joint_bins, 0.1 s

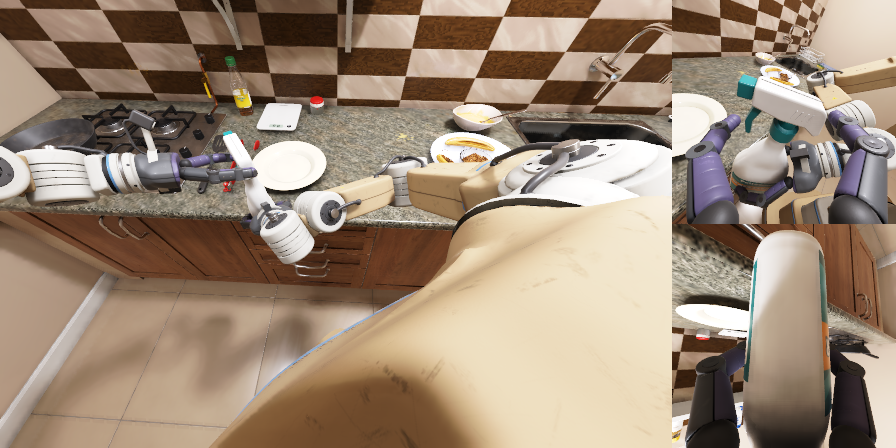R joints 48 27 -75 119 -18 -99 10, 464 -154 113, 81 -13 -57, 15 99 -1, 44, tips 0 -30 146, 0 30 146. L joints 82 -2 -70 44 -54 44 153, 440 -143 281, -25 -94 -24, -92 16 35, 104, tips 0 61 146, 0 -60 147. Torso joints 534. Camera 75 -50 554, 43 -39 -81, -67 -74 0

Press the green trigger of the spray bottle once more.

128 128 128 128 128 128 128 59 128 128 128 128 128 128 129 132 129 130 125 130 127 217 128 131 128 128 125 128 128
